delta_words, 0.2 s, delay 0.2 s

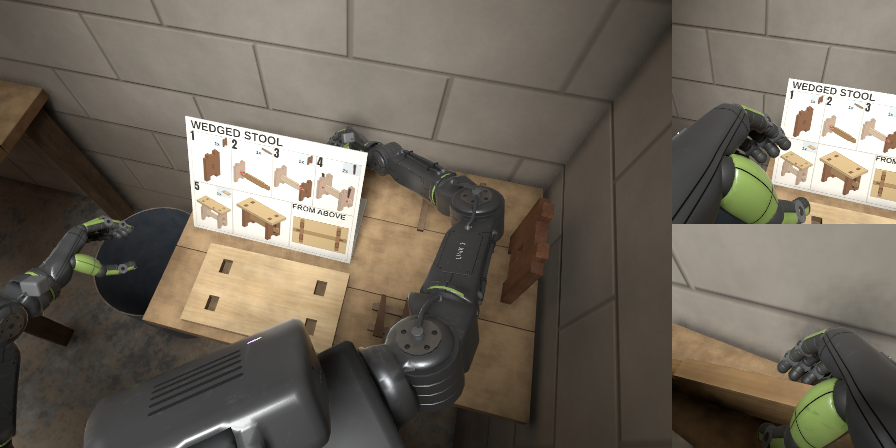R -34 976 711, -66 75 4, 6 0 100, 54, tips 15 12 124, 21 81 126, 4 81 125, -12 82 122, -28 84 109. L -397 729 332, 64 70 31, 24 19 -95, 52, tips 15 -14 124, 21 -80 125, 4 -80 125, -12 -81 122, -27 -82 109. Base. Camera 1036, -2 89 46, 100 2 0

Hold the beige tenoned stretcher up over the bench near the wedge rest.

R left 14 down 16 away 1 tipaway 0 close 1t500500500i500500500m500500500r500500500 L right 0 open 1t500500500i500500500m500501500r500500500 B500500500
